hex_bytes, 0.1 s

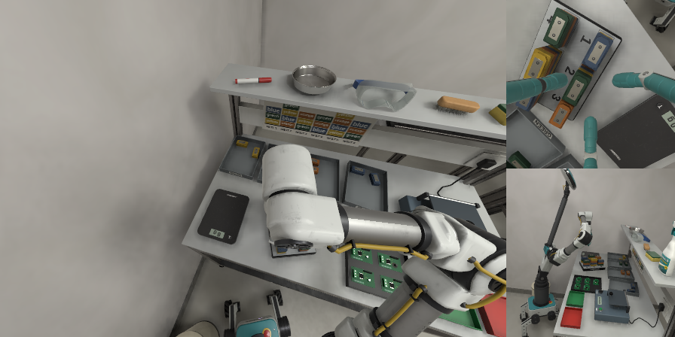R 82 509 153, 10 99 4, -99 11 -6, 54, tips 0 -34 199, 29 17 199, -29 17 200. Base. Camera 738, 0 82 57, 100 0 0

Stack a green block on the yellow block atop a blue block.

8048077FE800800800AFA800800800800800800800800800800800800
